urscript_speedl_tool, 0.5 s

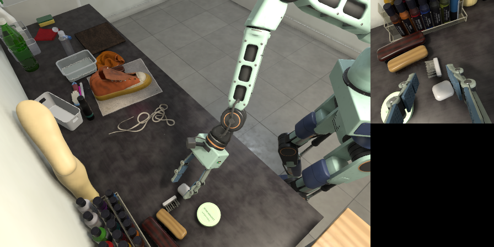R -36 763 340, -54 76 -37, -56 0 83, 58. Camera 1606, -3 79 61, 100 4 0

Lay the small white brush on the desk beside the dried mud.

speedl(in_tool([-0.004, -0.002, 0.073, 0.00, 0.00, 0.00]), a=5)
rq_move(154)
